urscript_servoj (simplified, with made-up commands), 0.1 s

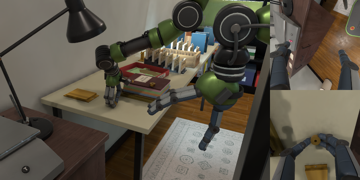R joints 2 11 56 -36 -84 -60, 461 -280 818, 0 0 -100, 37 93 0, 20, tips 0 -19 145, 12 18 146, -12 18 146. L joints -14 -49 136 1 -91 14, 233 219 1014, 59 -1 -81, -81 0 -59, 126, tips 0 75 145, 12 -74 147, -12 -74 147. Torso joints 826. Base. Camera 306 674 1286, 6 -92 -39, -100 -8 3
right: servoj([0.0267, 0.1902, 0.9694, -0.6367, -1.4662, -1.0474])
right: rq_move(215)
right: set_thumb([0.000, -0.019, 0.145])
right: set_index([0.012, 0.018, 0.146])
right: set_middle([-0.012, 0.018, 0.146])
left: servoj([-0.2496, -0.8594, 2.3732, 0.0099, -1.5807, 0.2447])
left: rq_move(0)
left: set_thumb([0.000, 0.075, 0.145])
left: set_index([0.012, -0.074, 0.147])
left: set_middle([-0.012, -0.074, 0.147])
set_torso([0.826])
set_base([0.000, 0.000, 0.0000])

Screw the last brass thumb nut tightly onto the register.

right: rq_move(248)
right: set_thumb([0.000, -0.010, 0.141])
right: set_index([0.012, 0.010, 0.144])
right: set_middle([-0.012, 0.011, 0.144])
set_base([0.000, 0.000, -0.0001])
